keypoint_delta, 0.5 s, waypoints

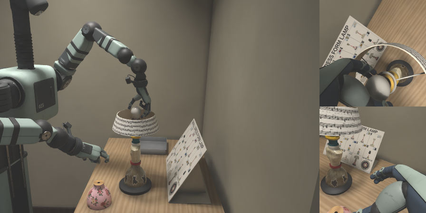R -234 481 924, -1 80 60, 100 1 0, 70, tips 13 -2 105, 20 81 106, 6 81 106, -8 34 56. L -94 350 1139, -50 86 8, -85 -51 13, 57, tips 13 -4 105, 20 -74 105, 5 -74 105, -8 -34 55. Base. Camera 1457, 1 27 96, 100 -3 0

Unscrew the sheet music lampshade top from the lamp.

R500500500504500500495500500t500501500i500500500m500500500r500500500 L458500450624498653536502539t500500499i500499500m500500501r500500500 B500500500
